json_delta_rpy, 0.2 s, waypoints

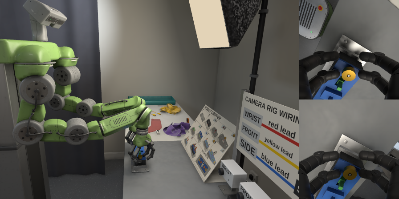R 491 -82 54, 0 0 -100, -87 -49 0, 31, tips 19 -23 131, 18 24 131, -18 24 130, -18 -24 131. L 478 95 53, 0 -1 -100, 87 48 0, 32, tips 18 24 131, 18 -24 131, -18 -24 130, -18 24 130. Base. Camera 406 -982 604, 13 96 -25, 99 -13 2

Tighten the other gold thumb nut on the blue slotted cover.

{"right": {"position": {"x": -0.4, "y": 0.0, "z": -0.5}, "rotation": {"roll": 0.0, "pitch": 0.0, "yaw": -0.1}, "thumb": {"thumb_x": 0.0, "thumb_y": -0.1, "thumb_z": 0.0}, "index": {"index_x": 0.0, "index_y": -0.2, "index_z": -0.7}, "middle": {"middle_x": 0.0, "middle_y": 0.3, "middle_z": 0.2}, "ring": {"ring_x": 0.0, "ring_y": -0.9, "ring_z": -0.1}}, "left": {"position": {"x": -0.1, "y": -0.2, "z": -0.5}, "rotation": {"roll": 0.0, "pitch": 0.0, "yaw": -0.2}, "thumb": {"thumb_x": 0.0, "thumb_y": -0.1, "thumb_z": 0.0}, "index": {"index_x": 0.0, "index_y": -0.1, "index_z": -0.1}, "middle": {"middle_x": 0.0, "middle_y": 0.2, "middle_z": 0.1}, "ring": {"ring_x": 0.0, "ring_y": -0.9, "ring_z": 0.9}}, "base": {"forward": 0.0, "left": 0.1, "turn_left": 0.0}}
